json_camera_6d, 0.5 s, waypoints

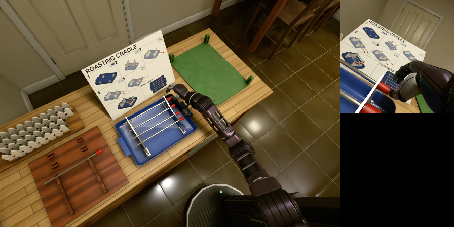R 0 -99 939, -55 11 83, -45 -87 -18, 22, tips 12 22 104, 20 56 105, 5 57 105, -8 34 56, -18 33 50. Base. Camera 1695, 6 -42 -91
{"arm": {"position": [0.000, -0.099, 0.939], "rotation": [-0.705, 0.475, -0.527, -0.451, -0.873, -0.183], "gripper": 0.022, "thumb": [0.012, 0.022, 0.104], "index": [0.020, 0.056, 0.105], "middle": [0.005, 0.057, 0.105], "ring": [-0.008, 0.034, 0.056], "little": [-0.018, 0.033, 0.050]}, "base": [0.000, 0.000, 0.000]}

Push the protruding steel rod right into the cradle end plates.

{"arm": {"position": [0.013, -0.113, 0.923], "rotation": [-0.702, 0.487, -0.520, -0.440, -0.870, -0.221], "gripper": 0.022, "thumb": [0.013, 0.022, 0.105], "index": [0.020, 0.056, 0.105], "middle": [0.005, 0.057, 0.105], "ring": [-0.008, 0.034, 0.055], "little": [-0.017, 0.033, 0.050]}, "base": [0.000, 0.000, 0.001]}
